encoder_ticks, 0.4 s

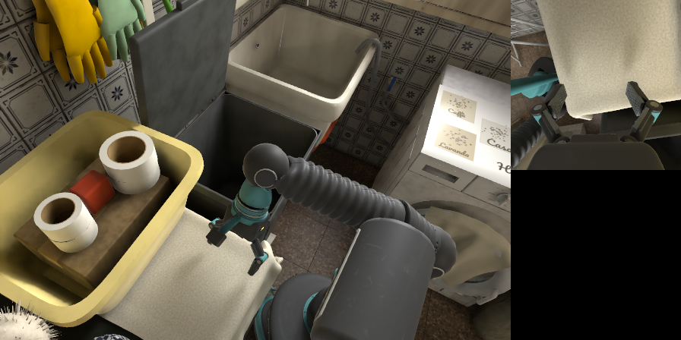R joints -62 -12 84 20 99 -59, 149 337 426, -23 30 -93, 81 59 -1, 96. Torso joints 137. Camera -107 417 1066, 57 -24 -79, -29 -95 8
1344,1910,2999,2279,3170,1373,96,137

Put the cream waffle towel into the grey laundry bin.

1290,1923,3006,2252,3137,1411,96,137
